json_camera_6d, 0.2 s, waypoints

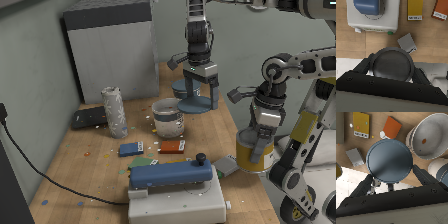R 106 -38 974, 11 89 45, -54 -33 77, 109. L 212 86 783, -15 87 48, 12 -46 88, 90. Camera 562, -11 -89 -45
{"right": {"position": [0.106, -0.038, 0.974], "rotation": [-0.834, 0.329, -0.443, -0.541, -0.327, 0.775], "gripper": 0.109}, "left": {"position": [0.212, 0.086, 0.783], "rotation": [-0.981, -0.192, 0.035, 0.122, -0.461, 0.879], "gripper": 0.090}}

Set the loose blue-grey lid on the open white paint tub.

{"right": {"position": [0.077, -0.048, 0.999], "rotation": [-0.834, 0.328, -0.443, -0.541, -0.329, 0.774], "gripper": 0.105}, "left": {"position": [0.212, 0.084, 0.783], "rotation": [-0.981, -0.192, 0.034, 0.121, -0.460, 0.880], "gripper": 0.080}}
